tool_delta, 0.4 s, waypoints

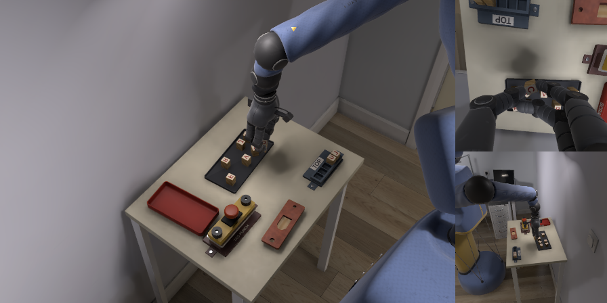R 64 1196 1017, -2 100 1, -58 0 -82, 0, tips 0 -21 177, 15 17 179, -15 -14 155. Camera 1294, -2 77 63, 100 3 0

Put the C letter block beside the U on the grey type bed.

R620453498499500416501t500506498i500494498m500499499
